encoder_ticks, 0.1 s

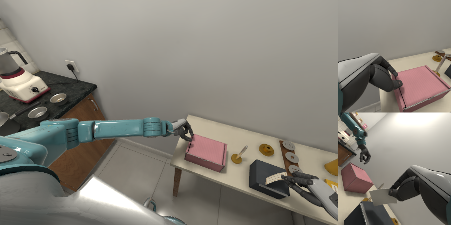R joints -8 46 -4 97 -48 41 85, 424 -269 967, 46 53 -71, 46 54 70, 0, tips 15 41 123, 17 49 125, 7 45 63. L joints 36 45 -65 107 19 -36 92, 468 96 932, 7 -64 -77, -99 -11 0, 6, tips 15 -31 124, 15 -62 125, 6 -43 75. Torso joints 412. Base. Camera 108 34 1469, 62 30 -73, 43 -90 0
1956,2569,2001,3147,1507,2515,3014,0,15,41,123,17,49,125,7,45,63,2461,2558,1308,3264,2268,1633,3095,6,15,-31,124,15,-62,125,6,-43,75,412,0,0,2048

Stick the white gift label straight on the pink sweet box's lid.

1974,2544,1934,3227,1465,2394,3050,0,19,70,109,23,20,108,7,45,62,2461,2558,1308,3265,2267,1632,3095,7,15,-31,124,16,-63,126,6,-43,75,412,0,0,2048
